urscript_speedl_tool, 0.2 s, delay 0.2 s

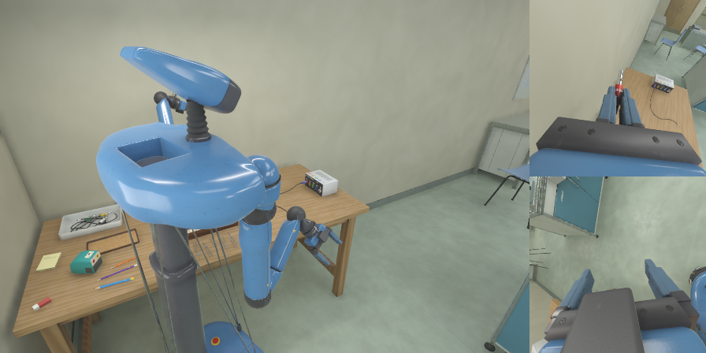R 277 784 901, 69 72 -10, -57 44 -69, 94. L -419 391 1708, 65 42 64, 70 0 -71, 12. Base. Camera 1763, 0 44 90, 100 0 0

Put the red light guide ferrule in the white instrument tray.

speedl(in_tool([0.000, 0.000, 0.000, 0.00, 0.00, 0.00]), a=5) # right
rq_move(0) # right
speedl(in_tool([0.000, 0.000, 0.000, 0.00, 0.00, 0.00]), a=5) # left
rq_move(254) # left
set_base([-0.238, 0.081, 0.29])
